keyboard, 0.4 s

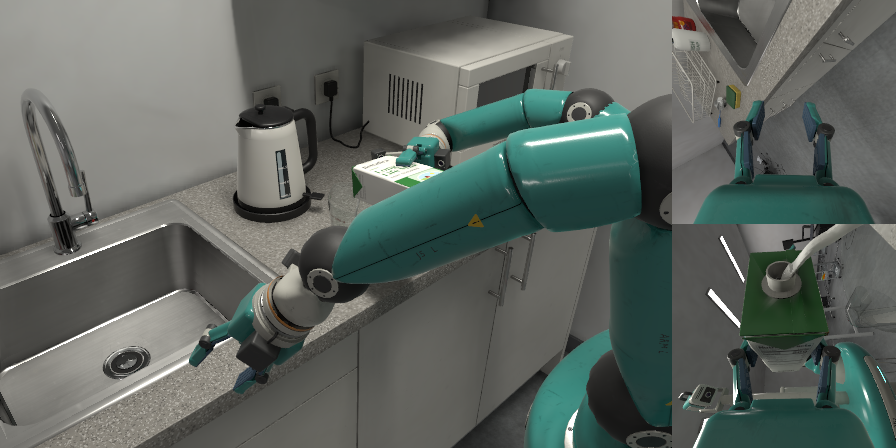R 114 456 884, -39 -6 -92, 8 99 -10, 59. L -138 499 496, -58 78 22, 78 61 -11, 50. Camera 666, -1 52 85, 100 1 0

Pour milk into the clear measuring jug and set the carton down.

R> x9
